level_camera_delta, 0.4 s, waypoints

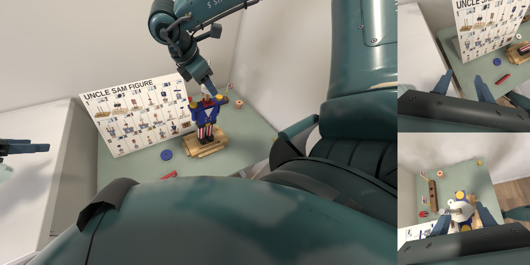R 33 248 390, 48 85 22, 42 0 -91, 57. L -432 291 187, 11 82 55, 98 1 -21, 52. Base. Head -29 52. Camera 574, 0 78 62, 100 0 0

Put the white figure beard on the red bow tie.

R500541500500500501490 L500500500 B500500500
